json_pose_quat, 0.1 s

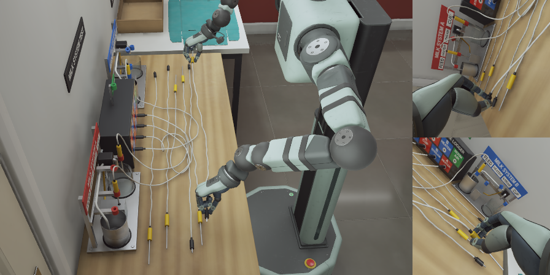R 384 -357 97, 9 9 -99, 100 -4 9, 8, tips 13 29 105, 20 49 106, 5 49 105, -8 36 46. L 378 387 87, 6 33 -94, -99 15 -2, 0, tips 14 -30 104, 14 -48 105, 6 -37 53, -8 -32 49. Base. Camera 437 1112 1039, -6 -73 -68, -100 7 1
{"right": {"position": [0.384, -0.357, 0.097], "rotation": [0.002, -0.719, -0.692, -0.065], "gripper": 0.008, "thumb": [0.013, 0.029, 0.105], "index": [0.020, 0.049, 0.106], "middle": [0.005, 0.049, 0.105], "ring": [-0.008, 0.036, 0.046]}, "left": {"position": [0.378, 0.387, 0.087], "rotation": [0.132, -0.644, 0.746, 0.104], "gripper": 0.000, "thumb": [0.014, -0.030, 0.104], "index": [0.014, -0.048, 0.105], "middle": [0.006, -0.037, 0.053], "ring": [-0.008, -0.032, 0.049]}, "base": [0.000, 0.000, 0.000]}

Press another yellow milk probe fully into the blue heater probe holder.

{"right": {"position": [0.404, -0.350, 0.135], "rotation": [-0.011, -0.743, -0.656, -0.132], "gripper": 0.000, "thumb": [0.015, 0.047, 0.098], "index": [0.018, 0.040, 0.102], "middle": [0.005, 0.041, 0.101]}, "left": {"position": [0.389, 0.351, 0.110], "rotation": [0.139, -0.590, 0.790, 0.094], "thumb": [0.016, -0.048, 0.096], "index": [0.016, -0.032, 0.099], "middle": [0.006, -0.037, 0.054]}}
